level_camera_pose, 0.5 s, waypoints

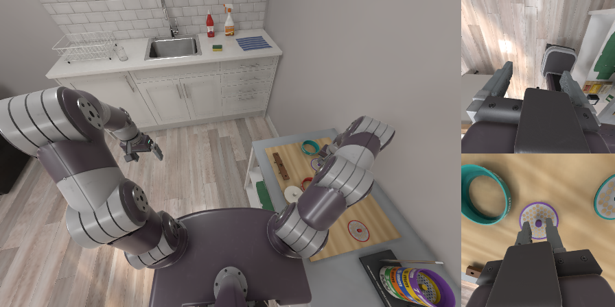R 518 744 442, 14 98 16, 75 0 -66, 30. L -358 567 356, 0 100 0, 100 0 6, 94. Base. Camera 798, 0 83 55, 100 0 0
R630686360514598516575500434030 L411642339500600500600500506094 B500500500

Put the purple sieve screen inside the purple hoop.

R629693361514598516575500434030
